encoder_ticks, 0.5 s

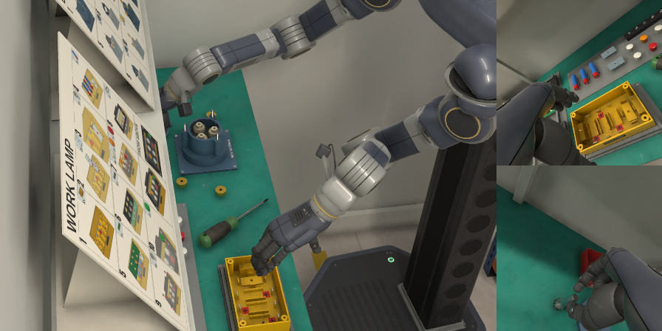R joints 40 44 -67 82 12 -73 46, 598 -235 842, 3 -2 -100, 95 -30 3, 6, tips 15 32 124, 15 62 125, 6 45 63, -10 43 56, -22 42 51. L joints -49 39 77 125 -18 -100 -44, 426 247 939, 0 0 -100, -100 0 0, 96, tips 15 12 123, 21 -106 124, 4 -106 125, -13 -107 122, -28 -104 102. Torso joints 582. Base. Camera 794 1168 2146, -21 -68 -70, -96 27 3
2507,2547,1289,2982,2186,1223,2574,6,15,32,124,15,62,125,6,45,63,-10,43,56,-22,42,51,1487,2494,2919,3469,1847,912,1550,96,15,12,123,21,-106,124,4,-106,125,-13,-107,122,-28,-104,102,582,0,0,2048

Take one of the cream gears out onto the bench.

2503,2568,1308,3046,2196,1134,2595,9,15,30,124,15,64,125,6,44,70,-10,41,63,-21,40,56,1488,2495,2918,3470,1847,911,1550,96,15,12,123,21,-106,124,4,-106,125,-13,-107,122,-28,-104,102,581,0,0,2048
